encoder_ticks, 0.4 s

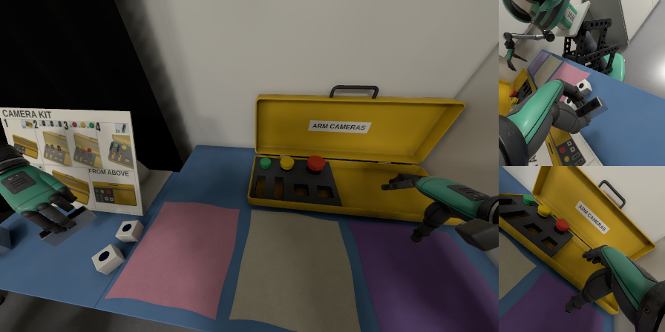R joints 2 29 24 144 42 -85 5, 438 -287 868, 21 5 -98, 96 15 21, 96, tips 15 -12 123, 21 106 124, 4 106 125, -13 107 122, -28 104 102. L joints 87 100 -79 94 125 -103 -118, 322 488 858, 0 0 -100, 42 91 0, 21, tips 15 -29 124, 24 -64 125, 6 -64 125, -10 -42 56, -22 -42 51. Torso joints 162. Base. Head 8 30. Camera 191 13 1207, 72 12 -69, 14 -99 -3
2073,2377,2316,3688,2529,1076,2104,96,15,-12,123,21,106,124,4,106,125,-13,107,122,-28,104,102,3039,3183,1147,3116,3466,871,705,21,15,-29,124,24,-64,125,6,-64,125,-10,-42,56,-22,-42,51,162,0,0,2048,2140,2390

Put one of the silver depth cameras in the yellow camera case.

2073,2377,2316,3688,2529,1076,2104,96,15,-12,123,21,106,124,4,106,125,-13,107,122,-28,104,102,3041,3149,1179,3210,3496,934,855,6,17,-49,117,22,-54,122,5,-54,121,-11,-42,56,-21,-42,51,162,0,0,2048,2139,2390
